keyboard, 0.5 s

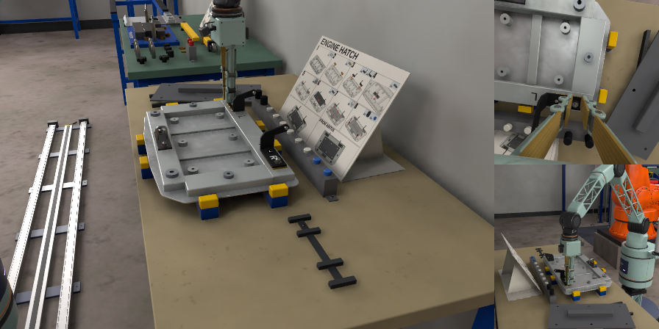R -57 465 1315, 0 100 0, -28 0 96, 22. Camera 558, 0 48 88, 100 0 0

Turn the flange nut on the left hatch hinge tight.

> d25 f1 w8
